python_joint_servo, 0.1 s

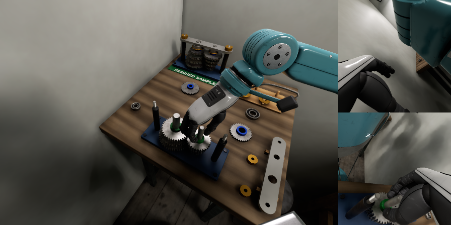R joints 77 62 -60 132 103 -70 -26, 363 -155 96, 0 0 -100, -3 100 0, 20, tips 15 28 124, 24 64 125, 7 63 125. L joints -27 21 118 142 141 -101 -23, 151 360 206, 42 -23 -88, -77 42 -48, 96, tips 15 12 123, 21 -106 124, 4 -106 125. Torso joints 223. Base. Head -16 50. Camera 178 -21 433, 62 -18 -76, -27 -96 0
right.servo_j([1.348, 1.084, -1.041, 2.301, 1.798, -1.225, -0.458])
right.gripper.move(0.020)
right.move_thumb(0.015, 0.028, 0.124)
right.move_index(0.024, 0.064, 0.125)
right.move_middle(0.007, 0.063, 0.125)
left.servo_j([-0.472, 0.363, 2.052, 2.470, 2.456, -1.764, -0.400])
left.gripper.move(0.096)
left.move_thumb(0.015, 0.012, 0.123)
left.move_index(0.021, -0.106, 0.124)
left.move_middle(0.004, -0.106, 0.125)
torso.move(0.223)
base.move(0.000, 0.000, 0.000)
head.move(-0.278, 0.868)

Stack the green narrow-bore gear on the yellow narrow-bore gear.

right.servo_j([1.472, 1.093, -1.015, 2.301, 1.890, -1.271, -0.375])
right.gripper.move(0.030)
right.move_thumb(0.015, 0.022, 0.124)
right.move_index(0.024, 0.070, 0.125)
right.move_middle(0.007, 0.070, 0.125)
left.servo_j([-0.473, 0.365, 2.055, 2.469, 2.459, -1.763, -0.398])
